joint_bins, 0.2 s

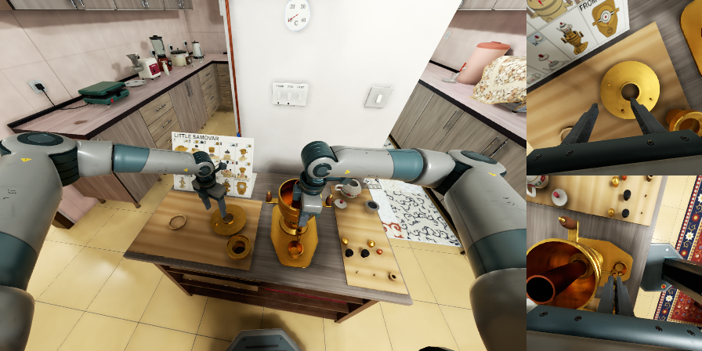R joints 79 38 -83 128 -98 95 7, 464 -147 996, 0 0 -100, -99 15 0, 5. L joints 90 32 -116 96 -93 64 -146, 612 184 872, 0 0 -100, -51 -86 0, 74. Torso joints 782. Camera 140 -4 1513, 73 -3 -68, -4 -100 0

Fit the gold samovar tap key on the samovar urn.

127 128 127 127 127 127 127 0 128 128 128 128 128 128 128 148 128
